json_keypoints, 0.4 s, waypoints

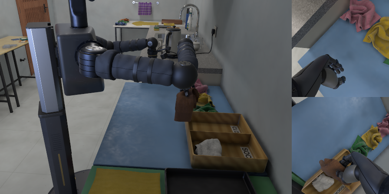R 482 -217 208, -8 -72 -69, 21 67 -72, 6, tips 16 41 123, 21 63 125, 4 61 125, -13 56 121, -27 60 110. L 501 209 127, -29 -61 -74, -45 -59 67, 14, tips 15 -32 124, 21 -61 125, 4 -62 125, -12 -62 121, -28 -64 109. Base. Camera -46 -1079 670, 32 84 -43, 94 -35 2
{"right": {"points": [491.3, -130.5, 290.9, 478.9, -225.1, 217.0, 484.3, -208.0, 198.6], "thumb": [16.4, 41.4, 123.1], "index": [21.4, 63.2, 124.9], "middle": [4.2, 60.9, 124.9], "ring": [-12.8, 56.2, 120.9], "little": [-27.2, 59.7, 109.7]}, "left": {"points": [536.0, 281.8, 215.5, 492.9, 198.8, 138.3, 508.2, 219.0, 115.6], "thumb": [14.8, -32.4, 124.4], "index": [21.2, -61.4, 125.2], "middle": [3.7, -61.5, 125.5], "ring": [-12.4, -61.9, 121.4], "little": [-27.5, -63.8, 109.0]}, "base": [0.0, 0.0, 0.000]}

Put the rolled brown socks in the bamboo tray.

{"right": {"points": [575.1, -262.0, 294.9, 559.7, -353.7, 218.3, 564.4, -340.3, 204.0], "thumb": [16.5, 54.2, 118.0], "index": [21.0, 55.4, 122.5], "middle": [4.6, 56.5, 123.3], "ring": [-12.7, 55.5, 120.7], "little": [-27.2, 59.8, 109.6]}, "left": {"points": [536.0, 281.8, 215.5, 493.0, 199.0, 138.2, 508.1, 218.9, 115.7], "thumb": [14.9, -32.5, 124.4], "index": [20.8, -61.1, 125.0], "middle": [3.7, -60.7, 125.1]}, "base": [-0.1, 0.0, 0.001]}
